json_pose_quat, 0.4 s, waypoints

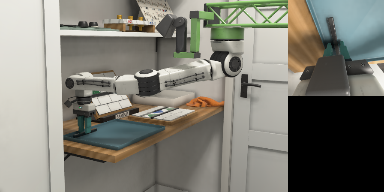R 855 335 27, 0 0 -100, -100 -7 0, 28. Base. Camera -282 1457 438, 58 -80 -16, -81 -58 1
{"arm": {"position": [0.855, 0.335, 0.027], "rotation": [0.000, 0.732, -0.681, -0.001], "gripper": 0.028}, "base": [0.000, 0.000, 0.000]}

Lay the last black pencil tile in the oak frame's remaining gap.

{"arm": {"position": [0.855, 0.334, 0.027], "gripper": 0.000}}
